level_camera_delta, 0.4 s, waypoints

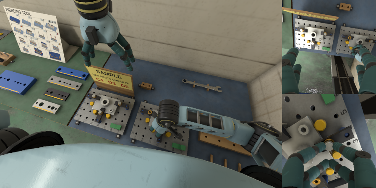R 89 574 128, 0 100 0, -70 0 -72, 11, tips 18 -13 130, 19 14 131, -19 5 128, -19 -5 127. L -95 257 261, 0 100 0, 99 0 -15, 112, tips 19 66 131, 19 -66 131, -19 -66 131, -19 66 131. Base. Camera 652, 0 87 49, 100 0 0

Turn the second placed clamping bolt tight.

R501499500500502500503t500498500i500502500m500502500r500498500 L500500500500500500500 B500500500
